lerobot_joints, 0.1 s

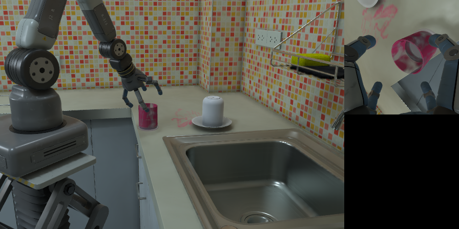R joints 8 16 136 1 -8 -135, 414 -56 994, 58 -9 -81, -46 78 -41, 101, tips 0 -56 123, 58 0 123, 0 58 123, -59 0 123. Torso joints 278. Camera -500 -793 1287, 79 54 -29, 56 -83 1
{"j1.pos": 8.1, "j2.pos": 15.8, "j3.pos": 136.4, "j4.pos": 0.8, "j5.pos": -8.2, "j6.pos": -135.4, "grip.pos": 80, "thumb_x.pos": 0.0, "thumb_y.pos": -56.3, "thumb_z.pos": 122.9, "index_x.pos": 58.2, "index_y.pos": 0.0, "index_z.pos": 122.9, "middle_x.pos": 0.0, "middle_y.pos": 57.9, "middle_z.pos": 122.9, "ring_x.pos": -58.7, "ring_y.pos": 0.0, "ring_z.pos": 123.2, "t1.pos": 277.9}

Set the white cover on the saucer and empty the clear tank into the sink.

{"j1.pos": 8.4, "j2.pos": 22.1, "j3.pos": 134.3, "j4.pos": -0.7, "j5.pos": -10.3, "j6.pos": -134.1, "grip.pos": 78, "thumb_x.pos": 0.0, "thumb_y.pos": -55.6, "thumb_z.pos": 122.9, "index_x.pos": 55.4, "index_y.pos": 0.0, "index_z.pos": 123.0, "middle_x.pos": 0.0, "middle_y.pos": 55.8, "middle_z.pos": 123.0, "ring_x.pos": -55.8, "ring_y.pos": 0.0, "ring_z.pos": 123.2, "t1.pos": 277.8}
